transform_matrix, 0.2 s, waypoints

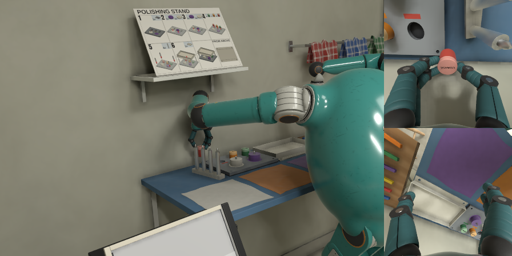R 464 -180 181, -1 0 -100, -73 68 1, 126, tips 0 -75 146, 12 74 147, -12 74 147. L 623 353 99, 14 2 -99, -19 98 0, 29, tips 0 24 145, 12 -23 147, -12 -22 147. Base. Camera -974 928 558, 93 -31 -21, -33 -94 -7
right matrix: -0.680 -0.734 -0.005 0.464 -0.734 0.680 0.002 -0.180 0.002 0.005 -1.000 0.181; gripper: 0.126; thumb: 0.000 -0.075 0.146; index: 0.012 0.074 0.147; middle: -0.012 0.074 0.147
left matrix: -0.971 -0.193 0.143 0.623 -0.192 0.981 0.024 0.353 -0.145 -0.004 -0.989 0.099; gripper: 0.029; thumb: 0.000 0.024 0.145; index: 0.012 -0.023 0.147; middle: -0.012 -0.022 0.147
base: 0.000 0.000 0.000

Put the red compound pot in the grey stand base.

right matrix: -0.680 -0.734 -0.005 0.464 -0.734 0.680 0.003 -0.180 0.001 0.006 -1.000 0.181
left matrix: -0.974 -0.177 0.143 0.621 -0.175 0.984 0.022 0.319 -0.144 -0.004 -0.990 0.100; gripper: 0.015; thumb: 0.000 0.013 0.142; index: 0.012 -0.013 0.144; middle: -0.012 -0.014 0.144
